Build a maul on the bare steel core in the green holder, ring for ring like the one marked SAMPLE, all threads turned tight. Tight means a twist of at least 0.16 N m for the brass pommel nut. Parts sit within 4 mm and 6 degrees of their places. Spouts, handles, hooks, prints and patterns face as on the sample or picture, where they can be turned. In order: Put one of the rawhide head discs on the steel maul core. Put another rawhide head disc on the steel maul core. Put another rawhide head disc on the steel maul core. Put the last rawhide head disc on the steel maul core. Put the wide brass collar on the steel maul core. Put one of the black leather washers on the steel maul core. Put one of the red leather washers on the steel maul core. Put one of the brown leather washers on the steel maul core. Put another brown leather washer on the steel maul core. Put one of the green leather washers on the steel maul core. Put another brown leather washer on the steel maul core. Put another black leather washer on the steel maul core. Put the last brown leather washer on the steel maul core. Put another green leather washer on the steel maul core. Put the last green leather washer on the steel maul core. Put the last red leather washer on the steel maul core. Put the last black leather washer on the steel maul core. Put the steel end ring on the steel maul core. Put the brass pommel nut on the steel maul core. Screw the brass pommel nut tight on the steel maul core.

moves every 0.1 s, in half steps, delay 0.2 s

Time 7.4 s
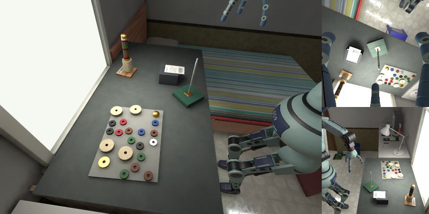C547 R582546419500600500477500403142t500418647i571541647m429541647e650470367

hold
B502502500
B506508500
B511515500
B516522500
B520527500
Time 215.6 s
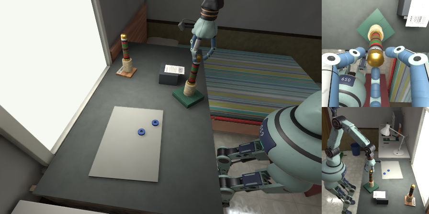C547 R544582403500600500548500588041t500471647i525514647m475515647e605478357

R500500500500392500500
R500500500500390502500
R500500500500390502500
R500500500502392500500
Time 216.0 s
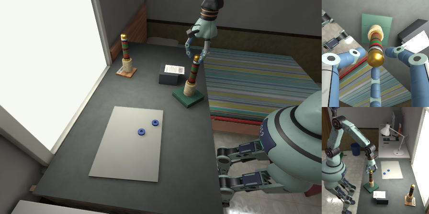C547 R544582403500600500468500595041t500471647i525514647m475515647e605478357

R500500500502392500500
R500500500500392500500
R500500500500392500500
R500502500500392500500
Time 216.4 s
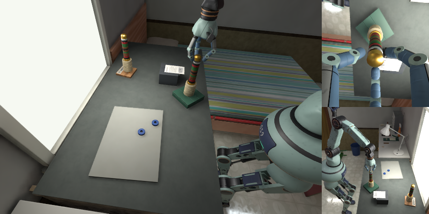C547 R544582403500600500408500540041t500471647i525514647m475515647e605478357

R500500500500390500500
R500500500500392500500
R500500500502390500500
R500500500502392500500
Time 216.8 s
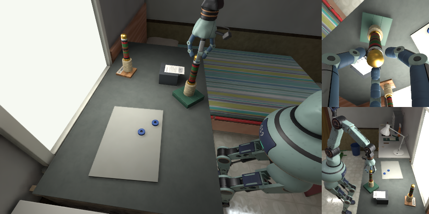C547 R544582403500600500408500460041t500471647i525514647m475515647e605478357

R500500500500392500500
R500500500500392500500
R500500500500390500500
R500500498500392500500
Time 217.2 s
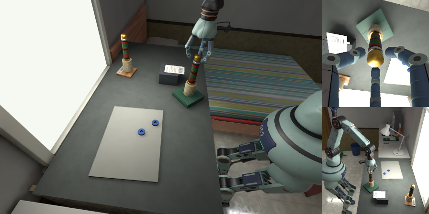C547 R544582403500600500468500405041t500471647i525514647m475515647e605478357

R500500500500392500500
R500500500500398500500
R500500500500438502500
hold
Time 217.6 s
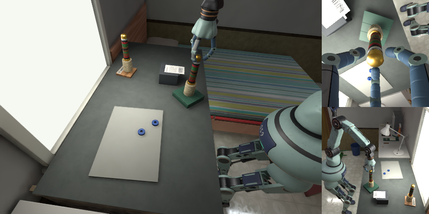C547 R544582403500600500548500412041t500471647i525514647m475515647e605478357

hold
hold
Rt500505500i495497500m505497500
hold
Rt500505500i495497500m505497500
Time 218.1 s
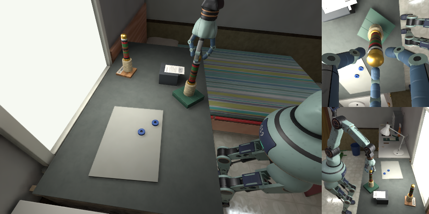C547 R544582403499600500562500422041t500471647i525514647m476514647e605478357

Rt500505500i495497500m505497500
Rt500505500i495497500m505497500
Rt500501500i499500500m502498500
Rt500504498i495497497m505497497
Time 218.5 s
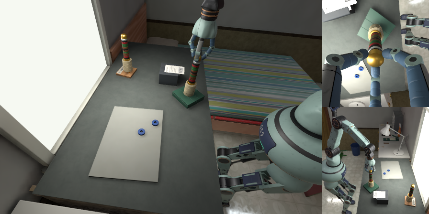C547 R544582403499600500562500422029t500477647i519511647m481511647e605478357

Rt500507497i490495495m509495495
Rt500508496i489494494m510494494
Rt500506497i492495496m508495496
R500500500500524500500
R500498500500568498500m508496497
R500498500500598498500
R500500500500606500500
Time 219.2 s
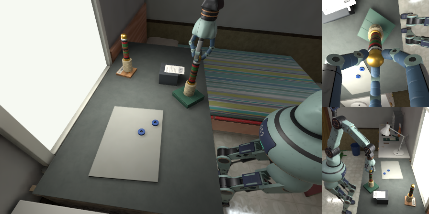C547 R544582403499600500556500417027t500478646i519510646m482511646e605478357

R500500500500610500500t500508498i489495496m509494496
R500500500500610500500t500508497i488495495m510493495
R500500500500608500500t500509497
R502500500500610500500
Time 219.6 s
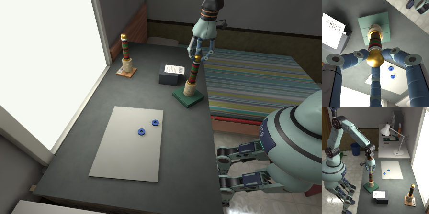C547 R544582403500600500481500402027t500478646i519510647m483511646e605478357

R502500500500608500500
R500500500498610500500m510492495
R500500500498610500500
R500500500500610500500
